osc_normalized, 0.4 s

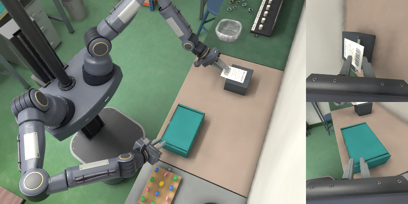R 533 35 108, 5 82 -57, 100 -7 0, 14. L 554 537 92, 80 17 -57, -56 -12 -82, 26. Base. Camera 851 -248 1179, -38 34 -86, 79 61 -10

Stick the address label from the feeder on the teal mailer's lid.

[-0.002, -0.003, 0.003, 0.000, 0.000, 0.000, 0.74, 0.009, 0.002, 0.035, 0.000, 0.000, 0.000, 0.53, 0.000, 0.000, 0.000]
